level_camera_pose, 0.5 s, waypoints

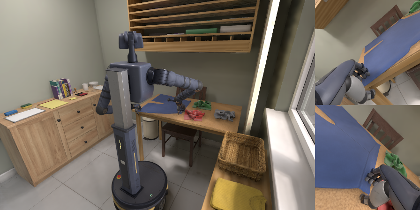R 213 732 1535, 2 100 5, 43 -5 90, 37, tips 15 20 124, 21 73 126, 4 72 125, -12 73 122, -28 74 109. L -229 743 1613, 18 91 38, -39 42 -82, 39, tips 15 -20 124, 21 -74 125, 4 -74 125, -12 -74 122, -28 -76 109. Base. Camera 788, -1 39 92, 100 3 0
R553683634502600505543495590037t500500500i500500500m500500500r500500500l500500500 L443686653518591538461542418039t500500500i500500500m500500500r500500500l500500500 B500500500

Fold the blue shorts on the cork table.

R554683634502600504543495590022t500506500i500490499m500491500r500490500l500490500 L443685654518591538460542418025t500493500i500507500m500508500r500510500l500510500
